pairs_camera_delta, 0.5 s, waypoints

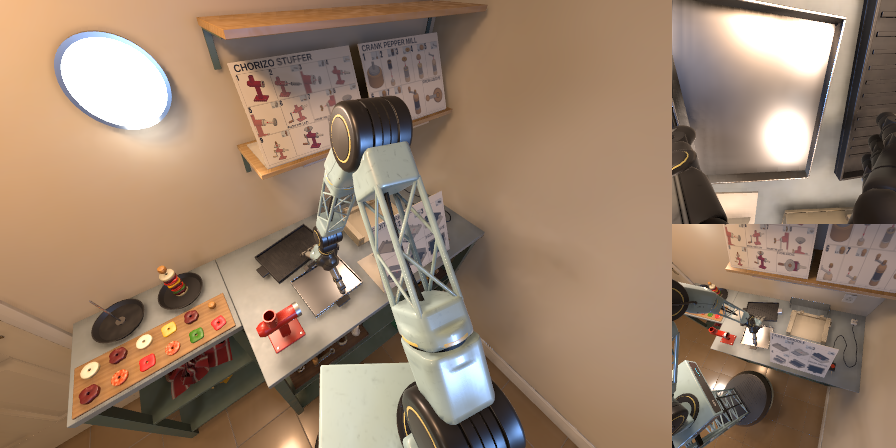R -52 205 1057, -8 61 79, -64 -64 43, 152, tips 0 -120 156, 30 118 160, 0 118 160, -30 119 160. Base. Camera 943, 0 -69 -72

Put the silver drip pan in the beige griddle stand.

position x=+42 y=-10 z=-25 rotation rx=-5.8 ry=+4.8 rz=-1.7 thumb thumb_x=+0 thumb_y=+0 thumb_z=+0 index index_x=+0 index_y=+0 index_z=+0 middle middle_x=+0 middle_y=+0 middle_z=+0 ring ring_x=+0 ring_y=+0 ring_z=+0 | base forward=+0 left=+0 turn_left=+0.0
